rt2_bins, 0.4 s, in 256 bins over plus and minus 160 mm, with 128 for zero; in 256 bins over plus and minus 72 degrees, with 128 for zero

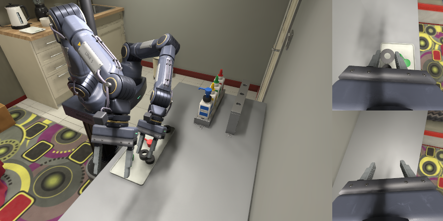R 495 -539 265, 19 -59 -79, -95 -31 0, 72. L 461 -335 104, 1 -66 -75, -100 -1 0, 41. Base. Camera 766 -763 722, -35 71 -62, 90 44 0

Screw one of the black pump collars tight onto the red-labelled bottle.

0 128 128 128 128 128 128 89 133 178 187 128 128 138 183 128 128 128
